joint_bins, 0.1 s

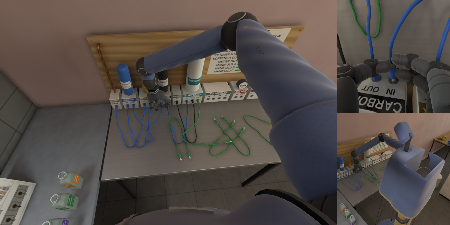R joints 89 14 -119 85 -71 -9 81, 811 -70 91, 11 -21 -97, 17 97 -19, 2, tips 0 -15 159, 15 5 161, -15 14 161. Torso joints 924. Base. Head -9 51. Camera 133 -16 884, 62 -10 -78, -16 -99 0

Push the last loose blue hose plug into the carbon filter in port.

128 128 128 128 128 128 128 0 128 130 126 128 126 126 128 127 126 128 128 128 128 128 128
